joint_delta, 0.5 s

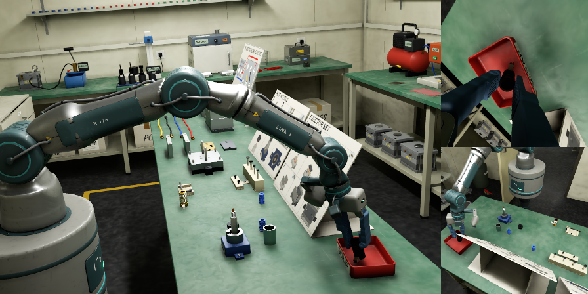R joints -1 69 56 -1 42 -46, 817 8 59, 23 0 -97, -71 68 -17, 27. Torso joints 247. Base. Camera 475 -1077 684, 2 95 -30, 100 -4 -7

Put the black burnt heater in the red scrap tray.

R500512496500490500488 B500500500
